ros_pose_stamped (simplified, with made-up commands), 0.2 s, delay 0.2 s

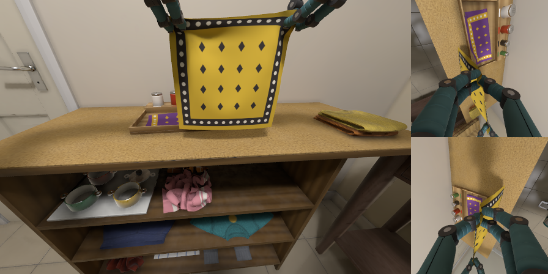R 526 -166 1116, 45 27 -85, -82 -26 -52, 0, tips 0 -4 145, 12 12 145, -12 4 148. L 500 52 1109, 52 -17 -84, 84 -6 53, 0, tips 0 5 147, 12 -6 148, -12 -5 148. Base. Head 0 29. Camera 199 0 1043, 88 0 -48, 0 -100 0
right_pose: {position: {x: 0.5255, y: -0.1655, z: 1.1156}, orientation: {x: -0.785, y: 0.555, z: -0.111, w: 0.250}}
right_gripper: {position: 0.0000}
right_thumb: {thumb_x: 0.0000, thumb_y: -0.0035, thumb_z: 0.1452}
right_index: {index_x: 0.0115, index_y: 0.0122, index_z: 0.1449}
right_middle: {middle_x: -0.0115, middle_y: 0.0043, middle_z: 0.1478}
left_pose: {position: {x: 0.4999, y: 0.0521, z: 1.1088}, orientation: {x: 0.715, y: 0.638, z: 0.142, w: 0.246}}
left_gripper: {position: 0.0000}
left_thumb: {thumb_x: 0.0000, thumb_y: 0.0055, thumb_z: 0.1471}
left_index: {index_x: 0.0115, index_y: -0.0057, index_z: 0.1476}
left_middle: {middle_x: -0.0115, middle_y: -0.0051, middle_z: 0.1480}
base: {forward: 0.0000, left: 0.0000, turn_left: 0.000}
head: {pan: -0.002, tilt: 0.499}

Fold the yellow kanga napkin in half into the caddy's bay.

right_pose: {position: {x: 0.5231, y: -0.0709, z: 1.1113}, orientation: {x: -0.794, y: 0.546, z: -0.102, w: 0.246}}
right_thumb: {thumb_x: 0.0000, thumb_y: 0.0041, thumb_z: 0.1418}
right_index: {index_x: 0.0115, index_y: 0.0116, index_z: 0.1446}
right_middle: {middle_x: -0.0115, middle_y: -0.0057, middle_z: 0.1433}
left_pose: {position: {x: 0.4935, y: 0.1474, z: 1.1045}, orientation: {x: 0.709, y: 0.649, z: 0.137, w: 0.239}}
left_thumb: {thumb_x: 0.0000, thumb_y: -0.0024, thumb_z: 0.1430}
left_index: {index_x: 0.0115, index_y: 0.0017, index_z: 0.1441}
left_middle: {middle_x: -0.0115, middle_y: 0.0017, middle_z: 0.1452}
head: {pan: -0.002, tilt: 0.497}
